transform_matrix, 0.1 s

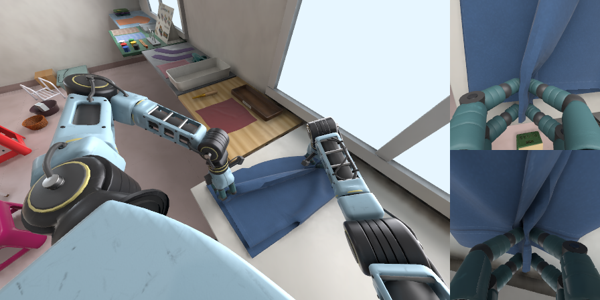R 628 -82 33, 30 -33 -89, 36 91 -22, 1, tips 19 -6 132, 19 11 132, -19 11 131, -19 -7 132. L 283 168 50, -8 -18 -98, -36 -91 20, 1, tips 18 7 129, 19 -10 129, -19 -11 129, -19 6 130. Base. Head 35 52. Camera 115 45 560, 50 35 -79, 57 -82 0
right matrix: -0.885 0.355 0.301 0.628 0.251 0.909 -0.333 -0.082 -0.392 -0.219 -0.893 0.033; gripper: 0.001; thumb: 0.019 -0.006 0.132; index: 0.019 0.011 0.132; middle: -0.019 0.011 0.131; ring: -0.019 -0.007 0.132
left matrix: 0.930 -0.358 -0.081 0.283 -0.367 -0.912 -0.185 0.168 -0.007 0.201 -0.980 0.050; gripper: 0.001; thumb: 0.018 0.007 0.129; index: 0.019 -0.010 0.129; middle: -0.019 -0.011 0.129; ring: -0.019 0.006 0.130
base: 0.000 0.000 0.000
head: 0.609 0.906

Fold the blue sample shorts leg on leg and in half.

right matrix: -0.882 0.356 0.308 0.630 0.252 0.909 -0.331 -0.084 -0.398 -0.215 -0.892 0.033; gripper: 0.000; thumb: 0.019 0.020 0.115; index: 0.019 -0.026 0.107; middle: -0.019 -0.024 0.108; ring: -0.019 0.030 0.105
left matrix: 0.929 -0.361 -0.078 0.286 -0.369 -0.909 -0.193 0.182 -0.001 0.208 -0.978 0.035; gripper: 0.000; thumb: 0.018 -0.012 0.118; index: 0.019 0.019 0.110; middle: -0.019 0.019 0.111; ring: -0.019 -0.025 0.108
